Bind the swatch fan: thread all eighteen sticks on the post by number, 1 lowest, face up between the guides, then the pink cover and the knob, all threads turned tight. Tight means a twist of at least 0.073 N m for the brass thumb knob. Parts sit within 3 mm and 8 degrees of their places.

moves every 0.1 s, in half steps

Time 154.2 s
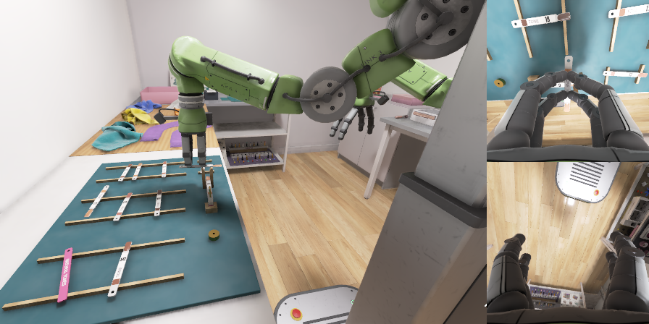C526 R594562432500600500411500454126t518426647i518574647m482574647r482426647e639524375 L467569382500600500478500598000t518505646i518493646m482493646r482507646e539519358

L521498476500398500500
L521498476500398498500
L520496478500398498500
L518496480500398500500
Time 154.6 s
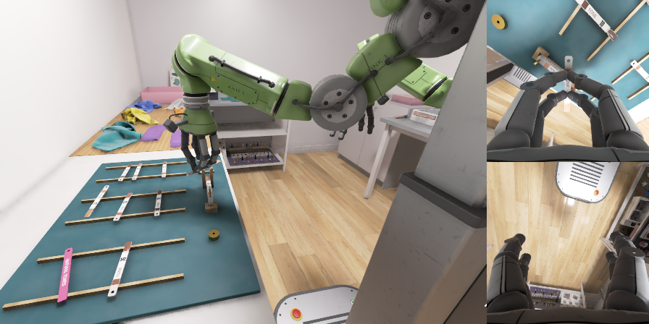C526 R594562432500600500411500454126t518426647i518574647m482574647r482426647e639524375 L472568377500600500416500554000t518505646i518493646m482493646r482507646e544523357

L518498482498402500500
L516500484498410498500
L513502487500428498500
L511504489500450500500
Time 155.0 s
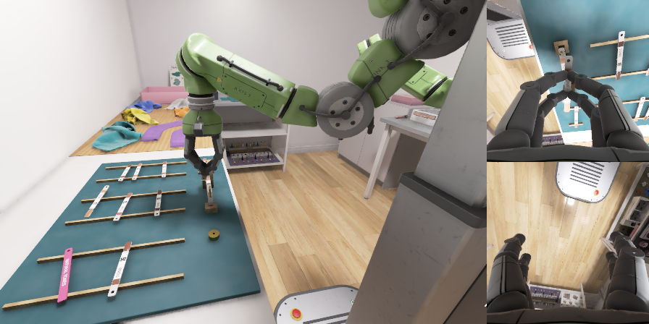C526 R594562432500600500411500454126t518426647i518574647m482574647r482426647e639524375 L475568374500600500400500491000t518505646i518493646m482493646r482507646e547526356

L509506493500472500500
L507506495
L502508496
L500508498
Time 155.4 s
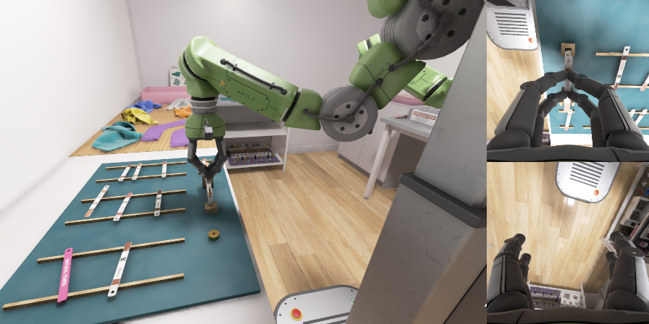C526 R594562432500600500411500454126t518426647i518574647m482574647r482426647e639524375 L476570373500600500402500479000t518505646i518493646m482493646r482507646e548527356

L500508500500500500500
L502506500
L502504498
L500502498
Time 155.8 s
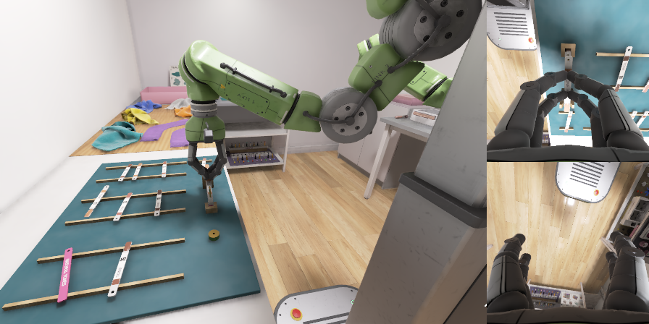C526 R594562432500600500411500454126t518426647i518574647m482574647r482426647e639524375 L476571373500600500402500479000t518505646i518493646m482493646r482507646e548528356

L500502500
hold
hold
hold
L502502498
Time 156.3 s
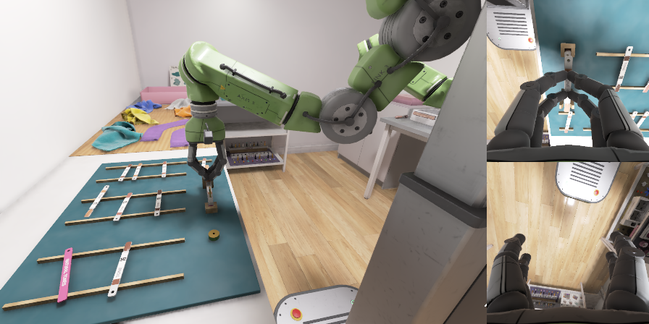C526 R594562432500600500411500454126t518426647i518574647m482574647r482426647e639524375 L476572373500600500402500479000t518505646i518493646m482493646r482507646e548528356

L502504498500498500500
L502506500
L500510500
L500518500
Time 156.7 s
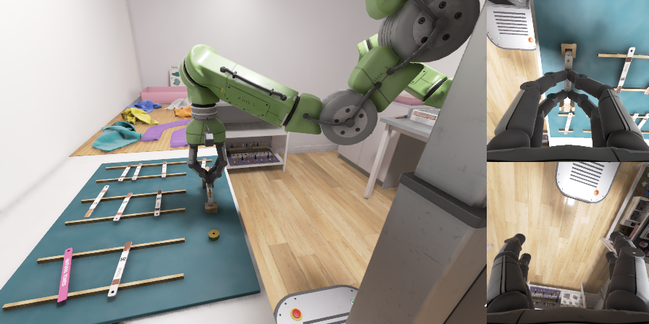C526 R594562432500600500411500454126t518426647i518574647m482574647r482426647e639524375 L476573373500600500402500478000t518505646i518493646m482493646r482507646e548529356

L500524498
L500526498
L502524500
L502516500
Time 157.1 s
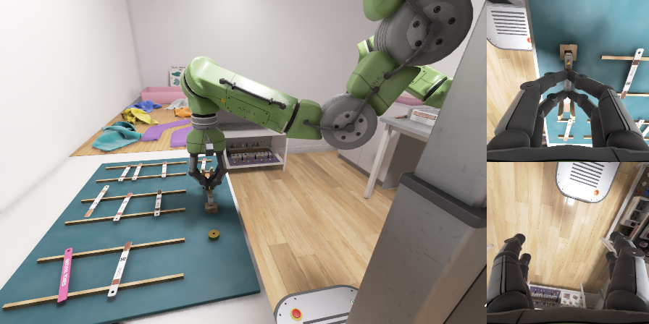C526 R594562432500600500411500454126t518426647i518574647m482574647r482426647e639524375 L476579373501600500402501478000t518505646i518493646m482493646r482507646e549532356

L500508498
L500504498
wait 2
Lt500490495i500517491m500517491
L502502500t500494497i500512494m500512494r500487494
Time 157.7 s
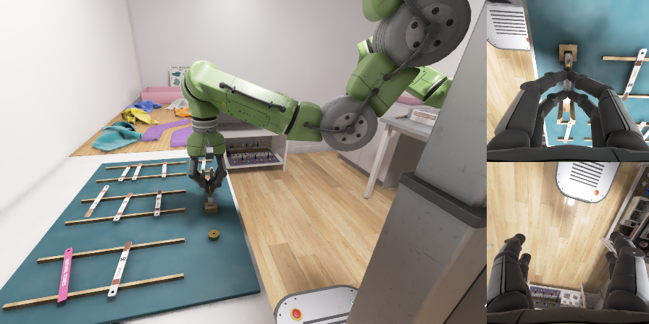C526 R594562432500600500411500454126t518426647i518574647m482574647r482426647e639524375 L476580373500600500402500478000t518505646i518493646m482492646r482507646e549532355

Lt500502499i500502498m500502498r500498498
L502498498t500507501i500495500m500496500r500505500
L500492498t500507501m500494500r500506500
L496486500i500495501m500494501r500506501
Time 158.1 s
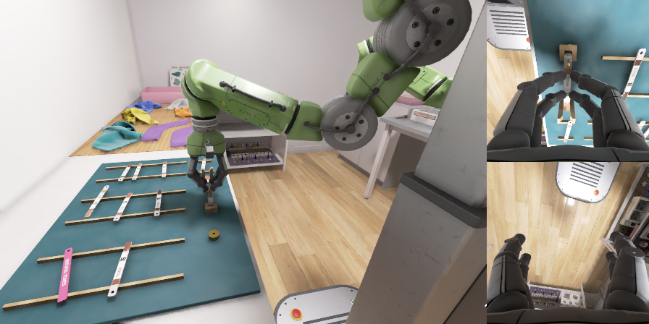C526 R594562432500600500411500454126t518426647i518574647m482574647r482426647e639524375 L476580373500600500402500478006t518511646i518489646m482489646r482511646e549532355

L484482498500496500500m500497501r500503501
L466482496500490500500t500501500r500501500
L448488495498474500500
L436496495498454500500
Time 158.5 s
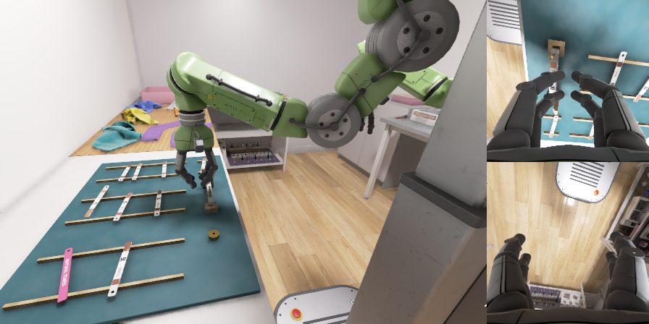C526 R594561432500600500411500454126t518426647i518574647m482574647r482426647e639524375 L467577372501600499407500464009t518512647i518488647m482487647r482513646e542531357

L432502495498432498500
L430502495496414498500
L430502495496404498500
L432502495496402498500
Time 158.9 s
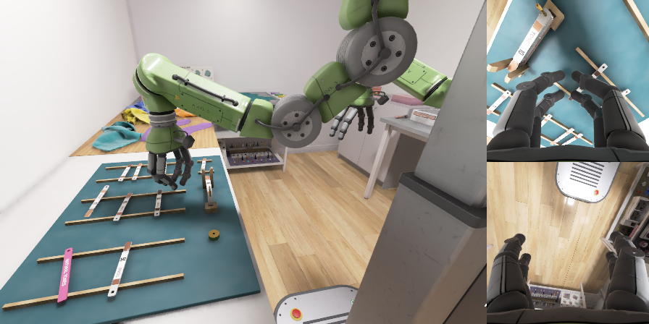C526 R594561432500600500411500454126t518426647i518574647m482574647r482426647e639524375 L452578371504600498448501415009t518513647i518488647m482487647r482513646e525533360

L434502493498402498500
L434502493498400498500
L432502493500400496500
L432502493500402496500
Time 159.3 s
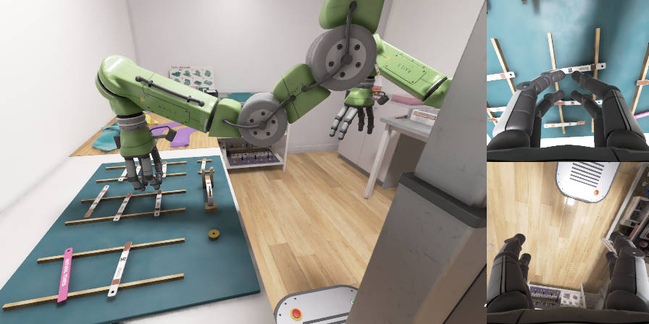C526 R594561432500600500411500454126t518426647i518574647m482574647r482426647e639524375 L437579370508600502520500402009t518513647i518488647m482487647r482513646e509532361

L432502493500402498500
L434502493502400498500
L434502493504400498500
L434502493504402500500
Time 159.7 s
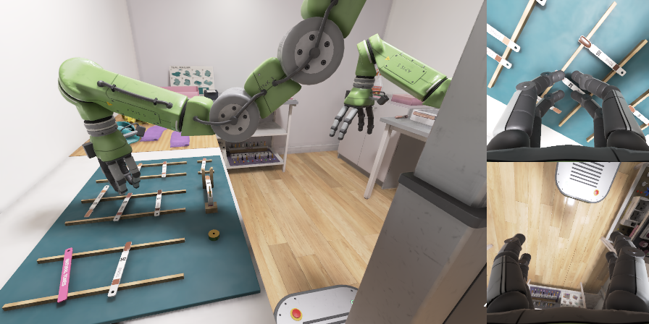C526 R594562432500600500411500454126t518426647i518574647m482574647r482426647e639524375 L422580368507599509581499442009t518513647i518488647m482487647r482513646e495530360

L436500493504404500500
L438502494504410500500
L442504494504428502500
L448506497504448502500
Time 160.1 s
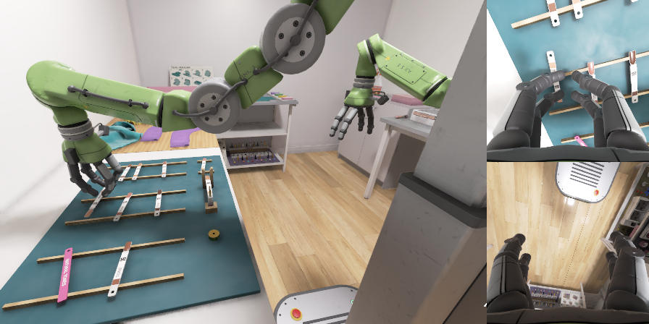C526 R594562432500600500411500454126t518426647i518574647m482574647r482426647e639524375 L408581367501599514600499498009t518513647i518488647m482487647r482513646e485525358

L462508496502470502500
L476510498500488504500
L490512499
L498510500
